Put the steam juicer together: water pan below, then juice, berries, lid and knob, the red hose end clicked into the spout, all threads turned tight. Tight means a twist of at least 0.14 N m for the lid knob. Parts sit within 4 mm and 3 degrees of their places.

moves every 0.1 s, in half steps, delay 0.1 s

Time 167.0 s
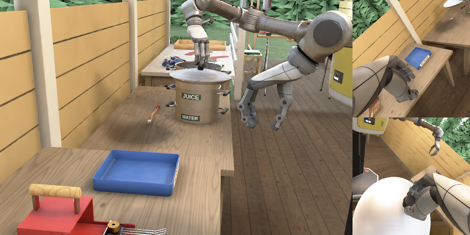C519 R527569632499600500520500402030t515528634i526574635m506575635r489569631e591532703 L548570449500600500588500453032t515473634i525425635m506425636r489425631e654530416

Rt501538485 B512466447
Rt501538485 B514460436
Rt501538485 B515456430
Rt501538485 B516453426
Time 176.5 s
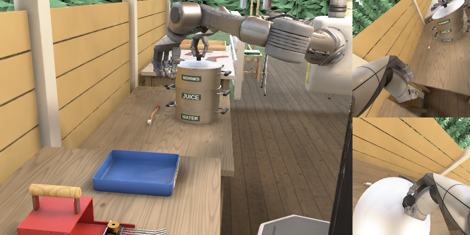C519 R531579743497600500417498555031t515527634i527574636m506575635r489569631e635537769 L495570567500600500557500418032t515473634i525425635m506425636r489425631e574530488

R504496500
R504494500t500500499i500500499m499500500r500502500
Rt500499500i500501500m500501500r500502500
R502484500t499495500i500505500m500505500r500506500e496488498
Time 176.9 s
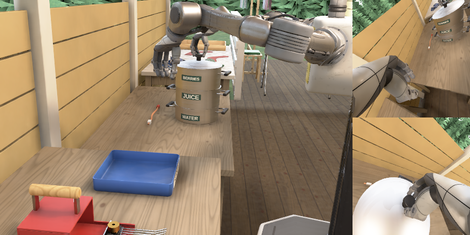C519 R531579743497600500417498555035t514525633i527576636m506577635r489571631e635537769 L495570567500600500557500418032t515473634i525425635m506425636r489425631e574530488

R502472500t499492500i499509499m501509499r500512500
R504458500t499492500i498508500m501509500r500512500
R504450500i499504500m500504500r500508500
R502448500t500498500
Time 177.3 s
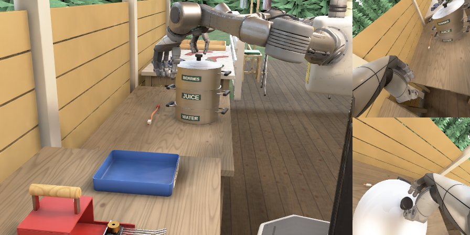C519 R531572743497600500417498555052t513517634i525585635m507586635r489583632e635532768 L495570567500600500557500418032t515473634i525425635m506425636r489425631e574530488

R502452500i500499500m500498500
R502466500m500499500
hold
hold
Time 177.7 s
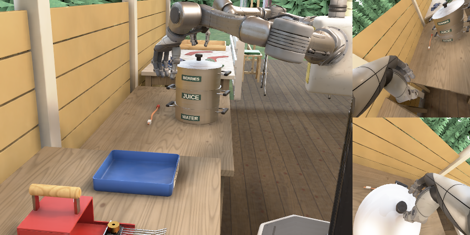C519 R531564742497600500417498555052t513516634i525584635m506585635r489585632e634529768 L495570567500600500557500418032t515473634i525425635m506425636r489425631e574530488

hold
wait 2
B500498501
B499494505
R504498502 B498488509
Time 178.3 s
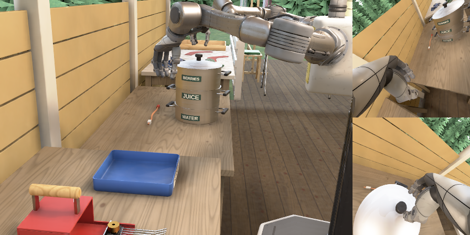C519 R531564742498600500417498555052t513516634i525584635m506585635r489585632e634529769 L495570567500600500557500418032t515473634i525425635m506425636r489425631e575530489

B498481514
B498475519
B497469524
B496464528
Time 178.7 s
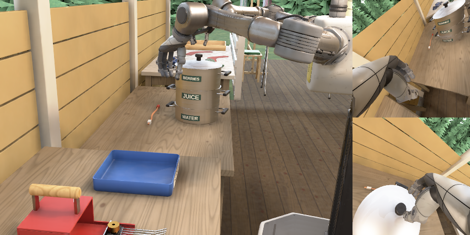C519 R529564744498600500414498551052t513516634i525584635m506585635r489585632e630529776 L502570567500600500561500421032t515473634i525425635m506425636r489425631e586530493

B495458532
B495453537
B495448541
B495444544
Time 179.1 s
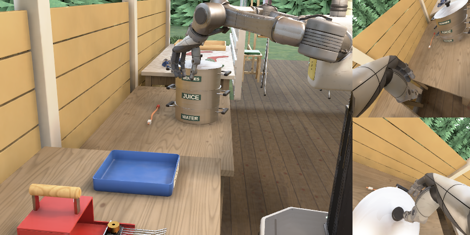C519 R525564746498600500409498542052t513516634i525584635m506585635r489585632e622529788 L515570567500600500568500427032t515473634i525425635m506425636r489425631e608530503

B495440546
B495436549
B494433552
B494430554
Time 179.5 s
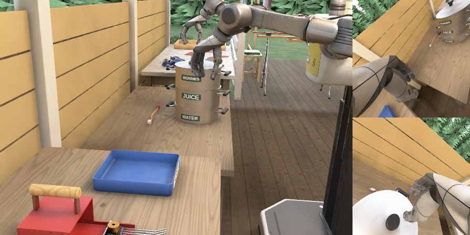C519 R519564749498600499404498529052t513516634i525584635m506585635r489585632e609529804 L534570571500600500578500437032t515473634i525425635m506425636r489425631e635530520

B494427556
B494426557
B494426558
B495425558
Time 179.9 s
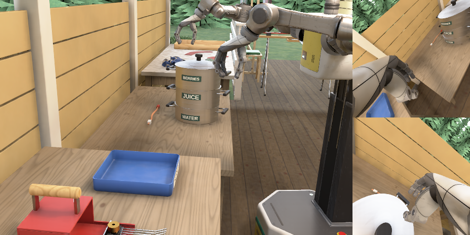C519 R511564751498600499401498513052t513516634i525584635m506585635r489585632e590529820 L556570577500600500587500451032t515473634i525425635m506425636r489425631e664530544

B495425558
B494425558
B494425558
B494427556
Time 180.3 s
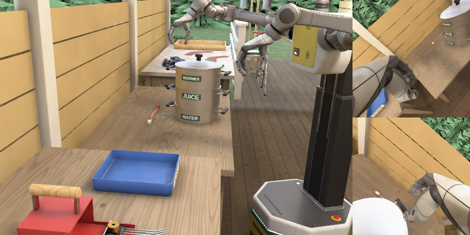C519 R503564751498600499400498496052t513516634i525584635m506585635r489585632e568529833 L576570588500600500594500467032t515473634i525425635m506425636r489425631e689530574

B494430554
B494432553
B495435551
B495438548
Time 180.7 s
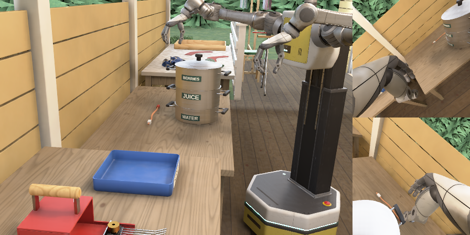C519 R495564751498600498402498480052t513516634i525584635m506585635r489585632e547529842 L593570601500600500598500482032t515473634i525425635m506425636r489425631e707530605

B495443544
B495447541
B495452537
B495457533
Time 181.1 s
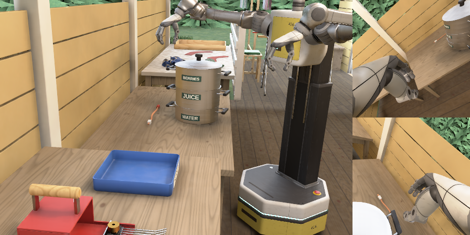C519 R489564749499600498405498468052t513516634i525584635m506585635r489585632e530529846 L605570614500600500600500495032t515473634i525425635m506425636r489425631e717530630

B496462529
B497467525
B497473521
B498480516
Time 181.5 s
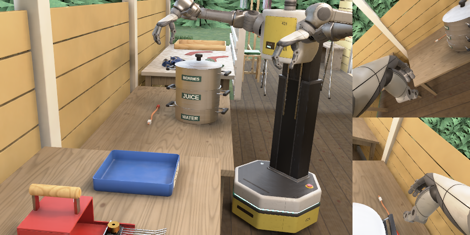C519 R485564748499600498408498460052t513516634i525584635m506585635r489585632e519529848 L612570623500600500600500503032t515473634i525425635m506425636r489425631e722530647

B498486511
B499493506
hold
hold
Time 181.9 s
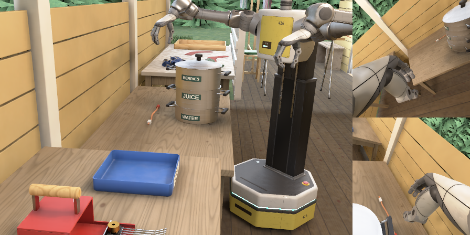C519 R484564747499600498409498458052t513516634i525584635m506585635r489585632e516529848 L615570626500600500600500506032t515473634i525425635m506425636r489425631e723530652

hold
hold
hold
hold
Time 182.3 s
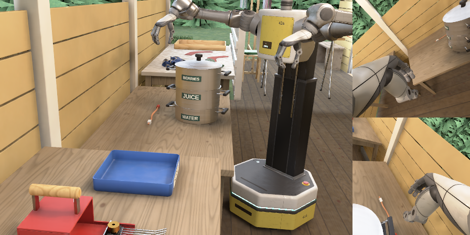C519 R484564747499600498409498458052t513516634i525584635m506585635r489585632e516529848 L615570625500600500600500506032t515473634i525425635m506425636r489425631e723530651

Rt500498501i500504501m500501500
Rt498491502i500512502m500508501r499488496
Rt497481501i500521501m501517501r499466478
Rt497478499i500520499m501523500r500462456
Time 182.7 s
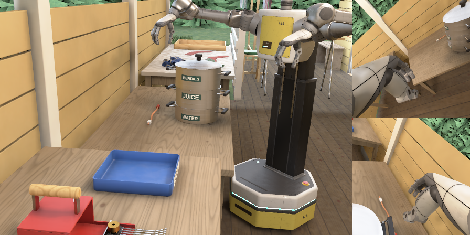C519 R484564747499600498409498458066t512510635i525594637m506590636r488576629e516529848 L615570625500600500600500506032t515473634i525425635m506425636r489425631e723530651

Rt498484497i500514497m500519499r502476448
Rt499492498r501492469
hold
Rr500500495
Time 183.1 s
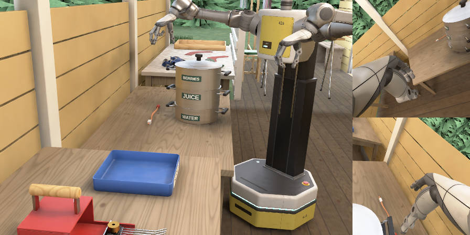C519 R484564747499600498409498458104t509490633i525609636m507612635r489543576e516529848 L615570625500600500600500506032t515473634i525425635m506425636r489425631e723530651

R500500504500498500500t500501500i500502499m500499500
R495506518500486500500t501505501i500499500m500495500
R486514535498470502500t501508501i500496500m500492500
R479522553496454502500t501509500i501494499m500490500
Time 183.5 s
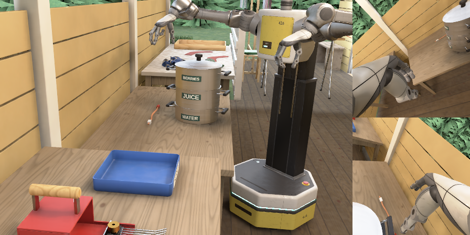C519 R483565749499600498413498451097t509493634i525605637m506609635r489543571e517530853 L615570625500600500600500506032t515473634i525425635m506425636r489425631e723530651

R473530565496444502500t502510500i501497498m500490500
R472534572496438504500t502510500m500489500
R470536572496434504500t502510500i500497499m500489500
R470536572496434502500t502510500i500493500m500489500
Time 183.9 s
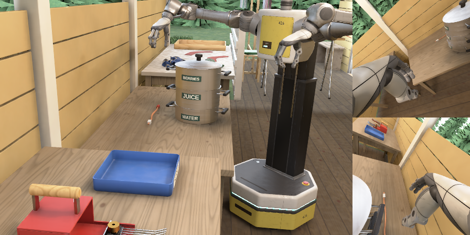C519 R477572762498600496440495420075t511506634i526600636m506595635r489543571e523530870 L615570625500600500600500506032t515473634i525425635m506425636r489425631e723530651

R470538570496434502500t502510500i500491500m500490500
R475546565496434504500t502510500i500490500m500490500
R481556557496434506500t502509500i500490500m500489500
R490568545496434506500t501508500i500489500m500495500
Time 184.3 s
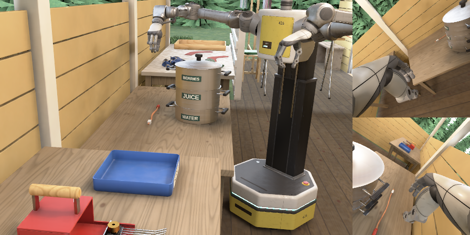C519 R471581775498600492484492402050t513519634i526588636m506582635r489543571e525533875 L615570625500600500600500506032t515473634i525425635m506425636r489425631e723530651

R498580536496434506500t500502500i500489500m500496500
R502588532498434508500t500502500i500495500e480556467
R502590532498434508500e478556455
R503592528498434508500t501515497i499493498m500492497r500501498
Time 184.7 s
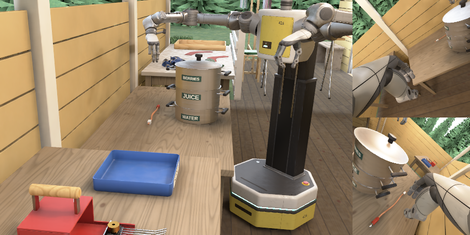C519 R470599783497599488531489406037t514524634i526577636m506576635r489543571e522544870 L615570625500600500600500506032t515473634i525425635m506425636r489425631e723530651

R505592524498434508500t500501500i500498500m500499500r500501500
R509600516501434510500t500507498i500495499m500497499
R512604505501434510500t499494501i500502500m500504501r500500501
R516610495501434512500i500502500e486560417
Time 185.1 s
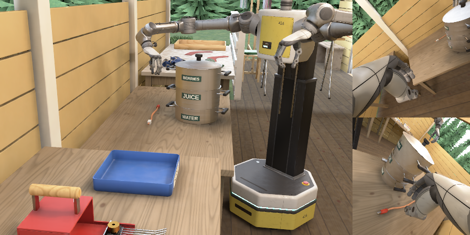C519 R471619787498599484572491431025t515531633i525573635m506573634r489544571e519558858 L615570625500600500600500506032t515473634i525425635m506425636r489425631e723530651

R517612489501436512500i500503501e489558410
R517602489501442512500e494552416
R515590489501448510500
R512572491501458510500
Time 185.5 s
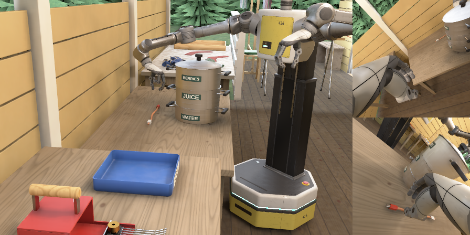C519 R474642785498598482595496468034t515526634i525576635m506576635r489544571e518569843 L615570625500600500600500506032t515473634i525425635m506425636r489425631e723530651

R510556493500468508500
R506530498502480506500
R504510500
hold
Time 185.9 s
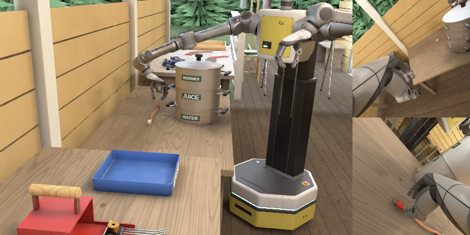C519 R475652783498598481599500488034t515526634i525576636m506576635r489544571e519573836 L615570625500600500600500506032t515473634i525425635m506425636r489425631e723530652

hold
R500516502500498500500
R500534500502496500500
R500542498502496500500
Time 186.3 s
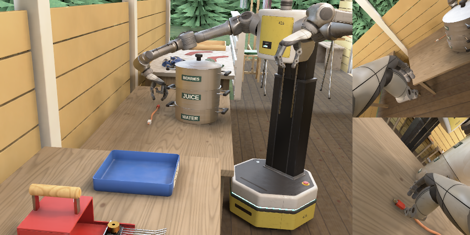C519 R475654783498598481599500489034t515526634i525576636m506576635r489544571e519575833 L615570625500600500600500506032t515473634i525425635m506425636r489425631e723530652

R500540498
R502536500
R504528502
hold
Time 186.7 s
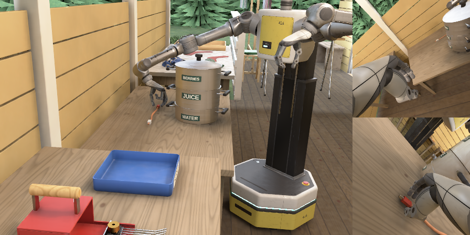C519 R475663783499598482600500490034t515526634i525576636m506576635r489544571e521579825 L615570625500600500600500506032t515473634i525425635m506425636r489425631e723530652

R502502502
hold
hold
Rt500501500i500498500m500499500
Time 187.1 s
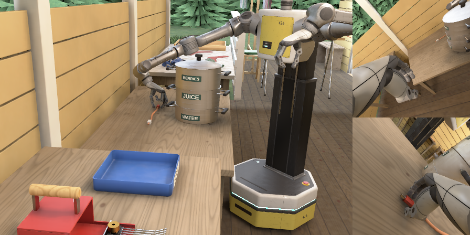C519 R475664783499598482600500491034t515526634i525576635m506576635r489544571e521579824 L615570625500600500600500506032t515473634i525425635m506425636r489425631e723530651

Rt501504500i500495500m500496500
hold
Rt501504501i500494500m500496501
Ri500494500m500496501
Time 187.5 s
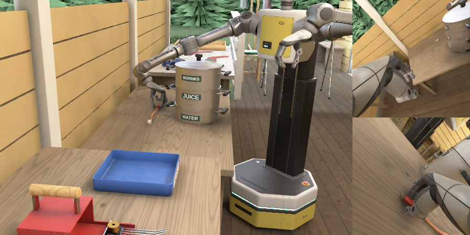C519 R475664783499598482600500491026t515530634i525573636m506572635r489544571e521579824 L615570625500600500600500506032t515473634i525425635m506425636r489425631e723530651

Rt501504500i500493499m500495500
Rt501505500i500492500m500494500
Rt501505500i500494500m500494500
Rt500500499i500494500m500499500
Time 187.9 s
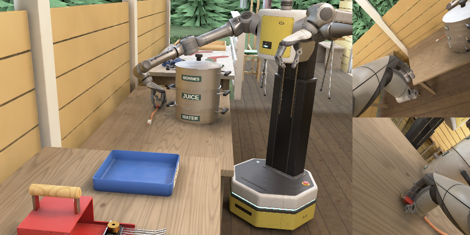C519 R475663783499598482600500491017t516533635i526568636m506566636r489544571e521579824 L615570625500600500600500506032t515473634i525425635m506425636r489425631e723530651

Rt500502499i500495499m500498499
Rt502515496i499491497m500493497r500500499
Rt503528491i498486495m500487494r500500497
R502500506t504536485i497482493m499483492r500500497
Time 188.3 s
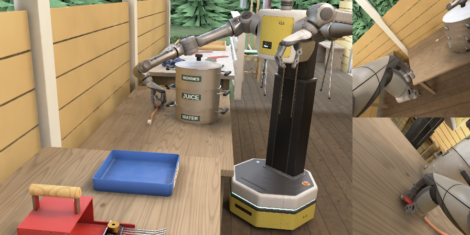C519 R475664782499598482600500491014t516535634i526565636m507565636r489544570e521579824 L615570625500600500600500506032t515473634i525425635m506425636r489425631e723530651

R503490516t504534485r500500497
R506476532t504534485i496482493r500500497
R511470554t504534486r500500497e492482575
R514474571t504534486r500501497e496482580
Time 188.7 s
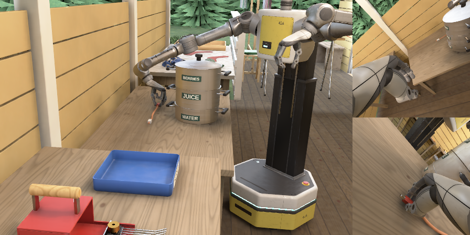C519 R476660788498598483600500491013t516535634i526565636m506564636r489544566e520577836 L614570625500600500600500506032t515473634i525425635m506425636r489425631e723530652

R514486581t504534485r500501497e502486574
R514492583t504534485r500501497
R514498583t504534485r500501497
R514498585t504534485
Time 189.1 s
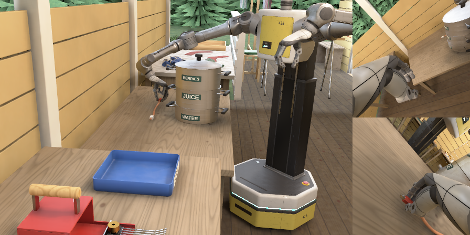C519 R478658806498598482600501491013t516535634i526565636m506564636r489545562e521573853 L615570625500600500600500506032t515473634i525425635m506425636r489425631e723530651

R514498585t504534485r500501498
R512498585t504534485
R514498583t504534485
R514500581t504534485
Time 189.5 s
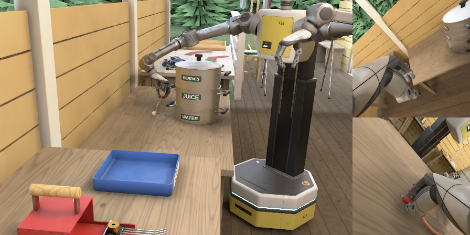C519 R480658823498598482600500491013t516535634i526565636m506564636r489546560e525571866 L615570625500600500600500506032t515473634i525425635m506425636r489425631e723530651

R512510569t504534485
R509520558t504534485e505502512
R508524542t503534485
R505520526t503534485
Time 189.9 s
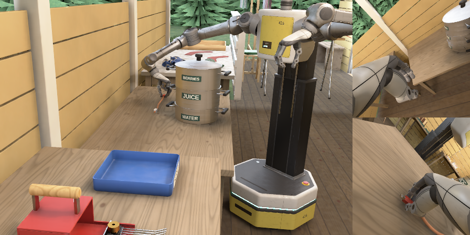C519 R482662836498598482600500491013t516535634i526565636m506564636r489546560e527570871 L615570625500600500600500506032t515473634i525425635m506425636r489425631e723530651

R505512512t503534485
Rt503534485
Rt503534485
Rt503534485
Rt502526490i498486495m500487494
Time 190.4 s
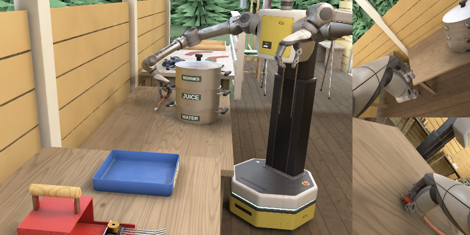C519 R482664837498598482600500491013t516535634i526565636m506564635r489546560e527571871 L615570625500600500600500506032t515473634i525425635m506425636r489425631e723530651

R502500502t501509497i499495498m500496498
R500498504t500499500i500501500m499500500
Rm499501500
R502496500i500501500m500501500
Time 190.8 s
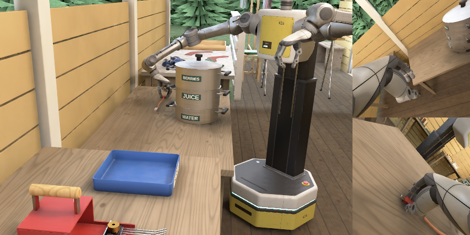C519 R482663838498598482600500491017t516533635i526566636m506566636r489546560e527571871 L615570625500600500600500506032t515473634i525425635m506425636r489425631e723530651

R502494500t500500499i500501500m500501500
R502490500t500498500i500503500m500503500
R502470500t499495500i500506500m500507500r500499503
R502450502500506500500t499493500i500508500m500509500r500499506
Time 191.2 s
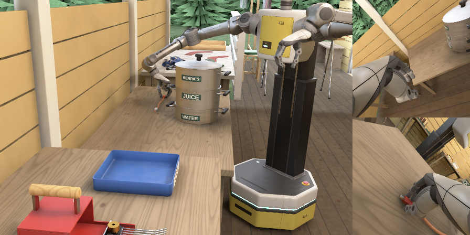C519 R482661837498598482600500491023t515531634i526570636m506570636r489546561e527569873 L614570625500600500600500506032t515473634i525425635m506425636r489425631e723530651

R502448502502526496500m501506500r500499507
R502458500504548494500r500499506
R502474498506564492500r500499505
R500484500505572490500i500500499r500499504e516478531
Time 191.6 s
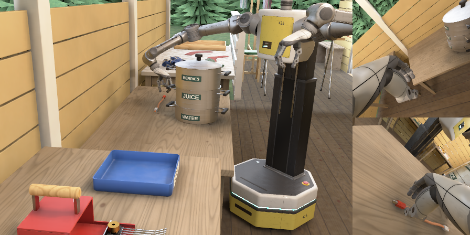C519 R482652837497599486592498461034t514525634i526576636m507575636r489544569e530563880 L615570625500600500600500506032t515473634i525425635m506425636r489425631e723530651

R500490500503576490500r500499502e516476533
R502490500503576490500
R502492500505578490500
R502492500506578492500
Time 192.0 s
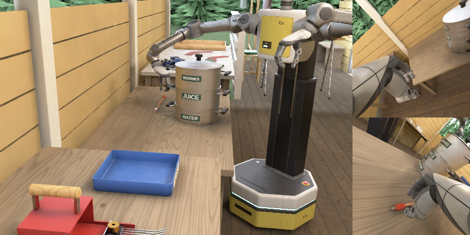C519 R482651838498600492557495418034t514525634i526576635m507575636r489543571e534557888 L615570625500600500600500506032t515473634i525425635m506425636r489425631e723530651

R502494500506576494500
R502498500506576498500e520450531
R502500498506576500500
R500500498506576500500
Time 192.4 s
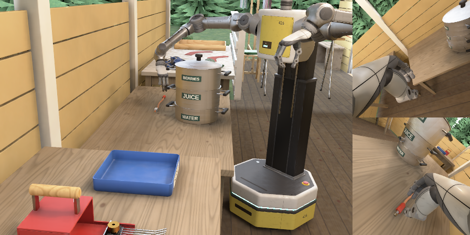C519 R482650837499600499506499400034t514525634i526576635m507575636r489543571e538547895 L615570625500600500600500506032t515473634i525425635m506425636r489425631e723530651

R502500500504564500500
R502500500504552502500
R500500502506544502500
R498500502504538502500
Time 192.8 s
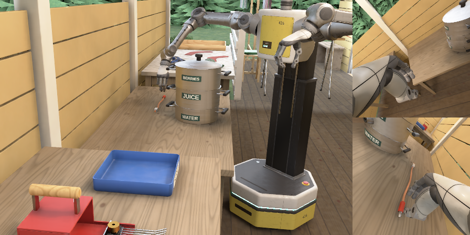C519 R482651838500600503465503406034t514525634i526576635m507575636r489543571e539538896 L615570625500600500600500506032t515473634i525425635m506425636r489425631e723530651

R500498500502528502500
R502498498500520502500
R504498496500516502500e513516515
R506500498500516502500
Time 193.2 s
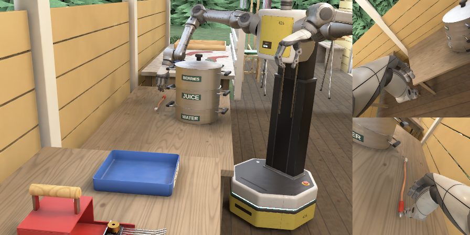C519 R481651838500600505450504414034t514525634i526576635m507575636r489543571e540537897 L615570625500600500600500506032t515473634i525425635m506425636r489425631e723530651

R506500500500516502500
R502500502500516502500
R500500500502518502500
R500500500502518500500e509520510
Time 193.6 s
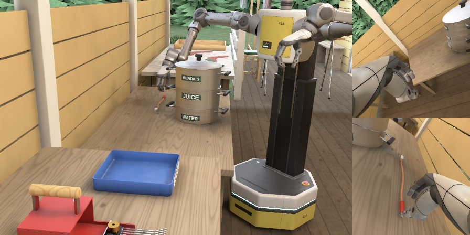C519 R482651837500600506439505421034t514525634i526576635m507575636r489543571e544543902 L615570625500600500600500506032t515473634i525425635m506425636r489425631e723530651

R502500500504532502500
R502500498506554506500
R502502502506570508500
R500498500509576510500
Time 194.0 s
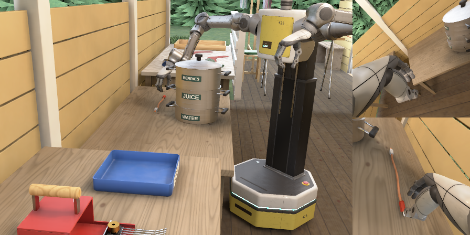C519 R482651837501600509416506447034t514525634i526576635m507575636r489543571e549552905 L615570625500600500600500506032t515473634i525425635m506425636r489425631e723530651

R500500498509576510500
R502502498509572510500
R502502498508564508500e486566471
R502500498508554506500
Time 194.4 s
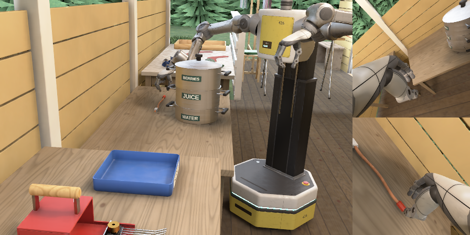C519 R482652838500599514400501496034t514525634i526576635m507575636r489543571e549567903 L615570625500600500600500506032t515473634i525425635m506425636r489425631e723530651

R502500498506536502500
R504500498504516500500
hold
hold
